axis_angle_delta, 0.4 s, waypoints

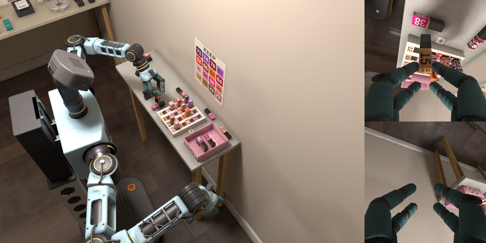R 374 -432 186, 41 22 -88, -48 88 0, 27, tips 19 -22 131, 19 21 131, -19 21 131, -19 -21 131. L 418 195 137, 26 -48 -84, 89 46 0, 17, tips 19 17 131, 19 -17 131, -19 -15 131, -19 15 131. Base. Camera 123 -836 1228, 23 58 -78, 91 -42 -4

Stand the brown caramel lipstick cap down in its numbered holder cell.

right position: 0.0 -0.1 0.0; rotation: 0.97 -0.08 0.23 0.1; gripper: 2.7; thumb: 0.0 0.0 0.0; index: 0.0 0.0 0.0; middle: 0.0 0.0 0.0; ring: 0.0 0.0 0.0
left position: 0.9 -10.1 -0.2; rotation: -0.17 -0.06 -0.98 20.2; gripper: 0.2; thumb: 0.0 -0.2 0.0; index: 0.0 0.3 -0.1; middle: 0.0 0.0 -0.1; ring: 0.0 0.0 -0.1
base: 0.0 0.0 0.0
